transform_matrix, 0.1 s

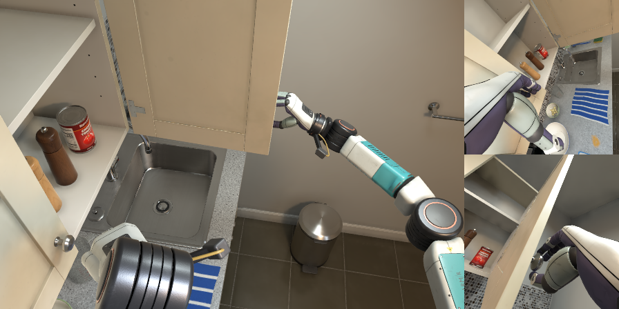R 763 -301 1531, 68 66 -32, 36 9 93, 33, tips 15 23 122, 21 72 123, 3 70 123, -12 67 120, -28 69 108. L 467 189 1692, 0 0 -100, -100 0 0, 93, tips 15 10 122, 21 -103 119, 4 -105 123, -13 -106 119, -28 -101 98. Camera 207 232 2221, 52 -41 -75, -59 -81 3
right matrix: -0.641 0.357 0.680 0.763 0.747 0.087 0.659 -0.301 0.176 0.930 -0.322 1.531; gripper: 0.033; thumb: 0.015 0.023 0.122; index: 0.021 0.072 0.123; middle: 0.003 0.070 0.123; ring: -0.012 0.067 0.120; little: -0.028 0.069 0.108
left matrix: 0.001 -1.000 0.000 0.467 -1.000 -0.001 -0.001 0.189 0.001 0.000 -1.000 1.692; gripper: 0.093; thumb: 0.015 0.010 0.122; index: 0.021 -0.103 0.119; middle: 0.004 -0.105 0.123; ring: -0.013 -0.106 0.119; little: -0.028 -0.101 0.098

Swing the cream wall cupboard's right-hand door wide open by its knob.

right matrix: -0.596 0.386 0.704 0.784 0.781 0.075 0.620 -0.317 0.186 0.919 -0.346 1.531; gripper: 0.032; thumb: 0.015 0.024 0.122
